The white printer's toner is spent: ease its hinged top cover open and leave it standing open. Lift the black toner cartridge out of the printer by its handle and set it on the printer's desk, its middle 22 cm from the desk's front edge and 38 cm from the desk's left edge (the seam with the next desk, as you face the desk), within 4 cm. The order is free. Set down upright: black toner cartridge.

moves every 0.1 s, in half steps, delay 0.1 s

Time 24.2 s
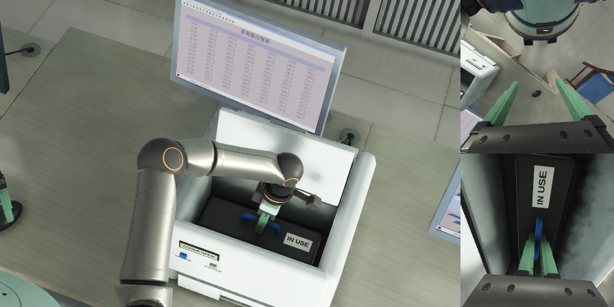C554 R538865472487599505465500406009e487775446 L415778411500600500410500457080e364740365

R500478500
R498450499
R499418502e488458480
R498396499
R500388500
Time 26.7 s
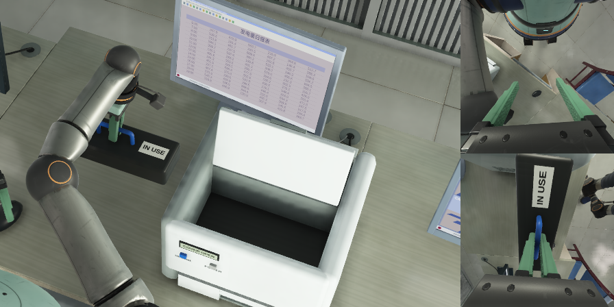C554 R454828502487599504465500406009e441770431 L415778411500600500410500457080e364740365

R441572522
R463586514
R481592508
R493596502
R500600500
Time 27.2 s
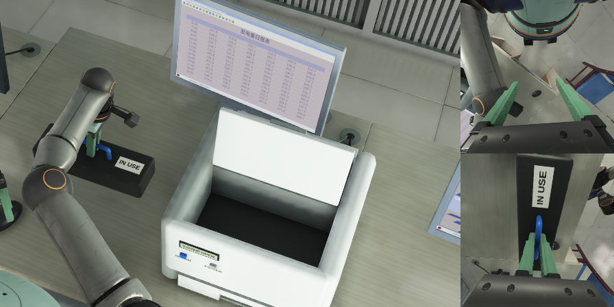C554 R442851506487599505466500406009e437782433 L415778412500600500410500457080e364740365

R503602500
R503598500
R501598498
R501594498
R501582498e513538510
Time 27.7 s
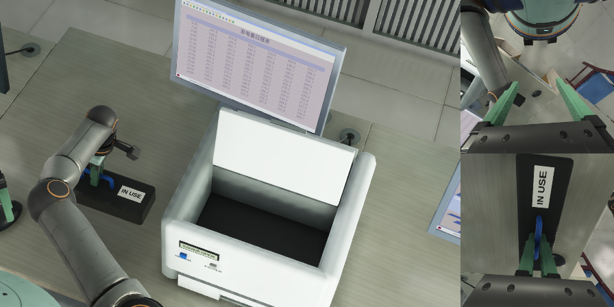C554 R442880506487599505465500406009e437797436 L415778412500600500410500457080e364740365

R503564500
R500548500
R500540497
R500518500
R500504497
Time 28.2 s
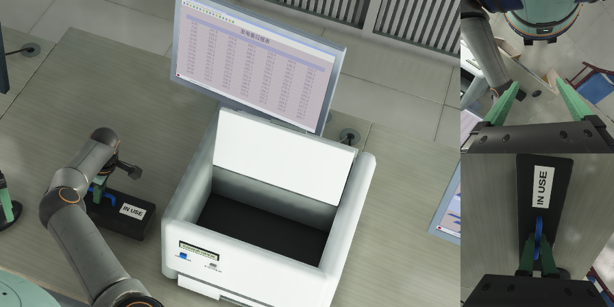C554 R443895506487599505465500406009e440807439 L415778411500600500410500457080e364740365

hold
hold
R500496500
hold
hold
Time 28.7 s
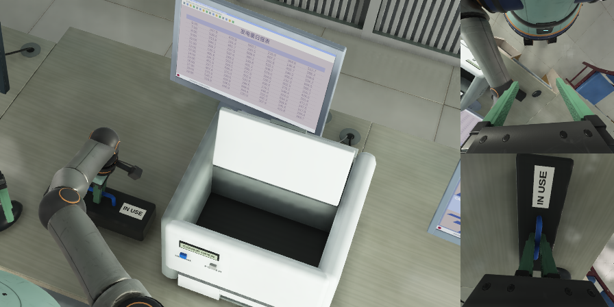C554 R443895506487599505465500406009e440807439 L415778411500600500410500457080e364740365

hold
hold
hold
hold
hold
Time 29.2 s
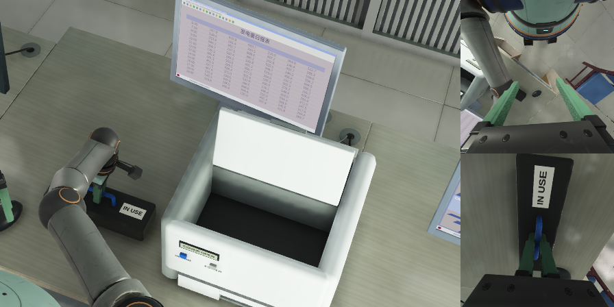C554 R443895506487599505465500406009e440807439 L415778411500600500410500457080e364740365

R500500500500500500526
hold
hold
hold
hold
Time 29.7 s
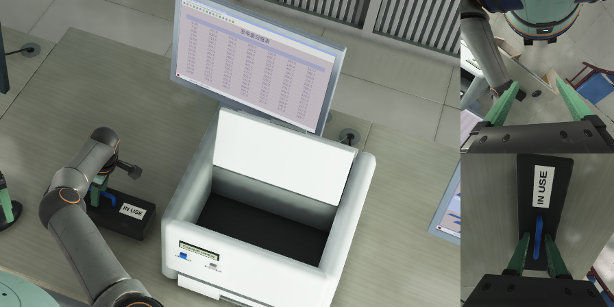C554 R443895506487599505465500406035e441807439 L415778411500600500410500457080e364740365

hold
R501496498500500500509
R501484498
R501464498500500500524
R502440497
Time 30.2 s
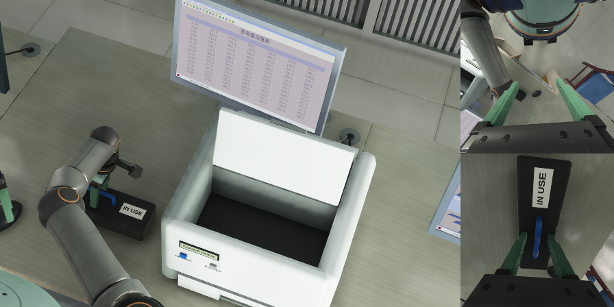C554 R443893506487599505465500406048e440806439 L415778411500600500410500457080e364740365

R505424497
R507418498
R506420499
R504440498
R501458498
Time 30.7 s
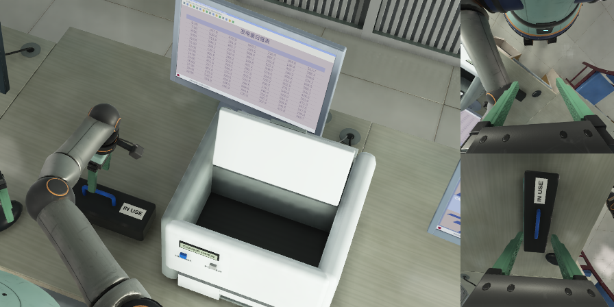C554 R444873505487599505465500406059e437795436 L415778411500600500410500457080e364740365

R501482498
hold
hold
R500500500
hold
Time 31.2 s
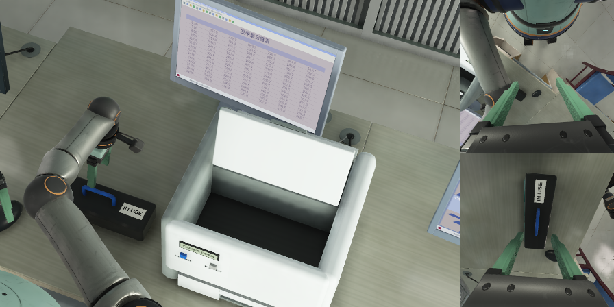C554 R444869505487599505465500406059e437792435 L415778411500600500410500457080e364740365

hold
hold
hold
hold
hold
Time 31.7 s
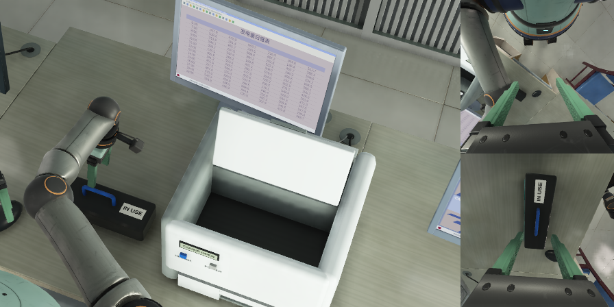C554 R444869505487599505465500406059e437792435 L415778411500600500410500457080e364740365

hold
hold
hold
hold
hold
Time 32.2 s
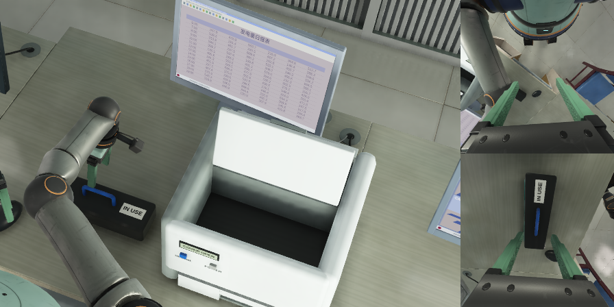C554 R444869505487599505465500406059e437792435 L415778411500600500410500457080e364740365

hold
hold
hold
hold
hold
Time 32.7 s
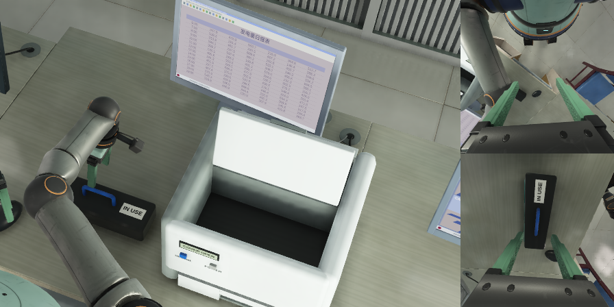C554 R444869505487599505465500406059e437792435 L415778411500600500410500457080e364740365

done
